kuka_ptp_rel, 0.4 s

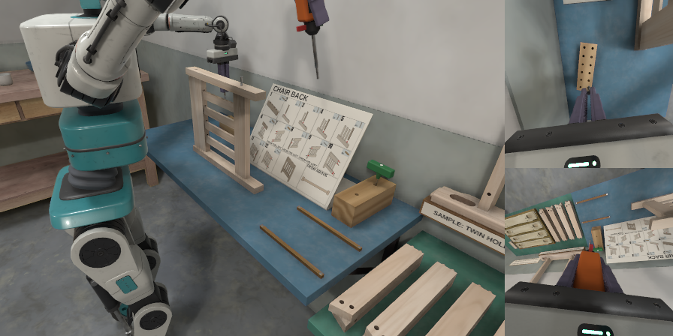R joints 146 52 -103 91 -76 107 -138, 463 -337 519, 41 -13 -90, 13 99 -8, 42. L joints 103 60 -104 82 -83 87 -49, 512 408 189, 2 -1 -100, -94 -35 -1, 8. Torso joints 397. Base. Camera 101 -909 563, 33 81 -49, 93 -38 1

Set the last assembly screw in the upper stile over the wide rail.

R: GRIP(31.8)
L: PTP_REL {A1 7.63, A2 1.63, A3 4.60, A4 12.97, A5 3.03, A6 8.59, A7 12.15}
L: GRIP(0.4)
